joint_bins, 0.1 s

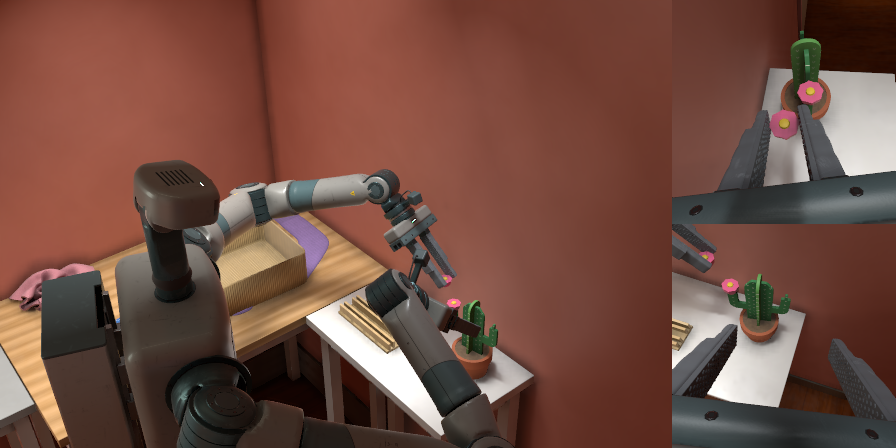R joints 70 18 -62 130 -137 100 60, 576 42 284, 62 36 -69, 51 -86 0, 100. L joints 51 58 -43 105 -90 64 -22, 662 274 199, 38 -59 -71, -84 -55 0, 31. Torso joints 702. Base. Camera 51 -1132 1372, 21 81 -55, 96 -28 -6

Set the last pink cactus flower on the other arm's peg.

128 128 128 128 128 128 128 199 135 120 125 127 123 132 135 1 128 128 128 128
